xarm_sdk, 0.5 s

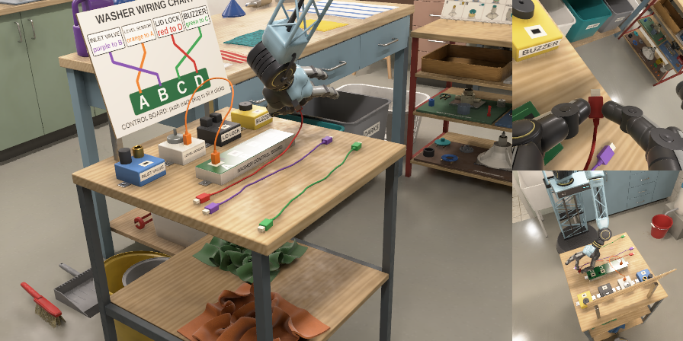R 856 -178 100, 26 -76 -59, -67 -58 46, 12, tips 0 -20 176, 30 95 176, 0 15 178, -30 95 176. Base. Camera 40 1140 619, 53 -74 -41, -82 -57 -5
arm.set_servo_cartesian([855.7, -178.3, 100.1, 142.0, -41.2, -21.7])
arm.set_gripper_position(66)
arm.move_thumb(0.0, -20.3, 175.6)
arm.move_index(30.3, 95.1, 176.3)
arm.move_middle(0.0, 14.8, 177.6)
arm.move_ring(-30.3, 94.7, 175.7)
base.move(0.0, 0.0, 0.0)

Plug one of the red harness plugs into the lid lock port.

arm.set_servo_cartesian([877.6, -183.9, 108.8, 127.2, -26.2, 14.8])
arm.set_gripper_position(3)
arm.move_thumb(0.0, -9.5, 171.7)
arm.move_index(30.3, 95.1, 176.4)
arm.move_middle(0.0, -0.8, 171.0)
arm.move_ring(-30.3, 94.4, 175.6)
